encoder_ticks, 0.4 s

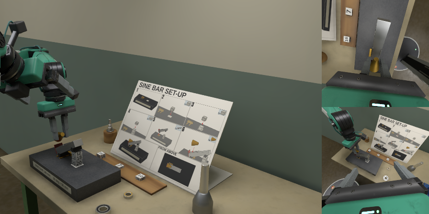R joints 68 40 -36 138 -101 86 13, 449 -78 1148, 43 64 -63, 90 -38 23, 110. L joints 88 53 -88 130 -93 85 22, 446 177 941, 6 -11 -99, -83 -56 1, 26. Torso joints 588. Base. Camera 555 -829 1343, 22 93 -30, 98 -22 2
2821,2500,1641,3614,896,3029,2201,110,3052,2646,1050,3529,993,3011,2293,26,588,0,0,2048

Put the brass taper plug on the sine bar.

2820,2500,1641,3614,896,3028,2201,110,3048,2647,1049,3531,987,3007,2294,15,588,0,0,2048
